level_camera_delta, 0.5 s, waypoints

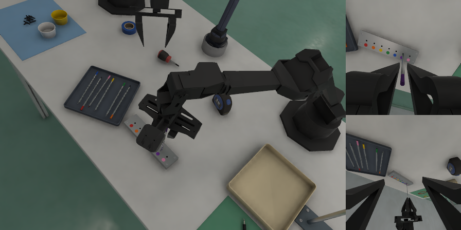R 18 543 603, 5 82 -58, 100 1 10, 66. L 61 585 311, 0 100 0, 87 0 -49, 13. Camera 713, 11 84 53, 99 -14 0

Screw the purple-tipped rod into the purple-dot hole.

R500501500500499501500 L500500500500513500487
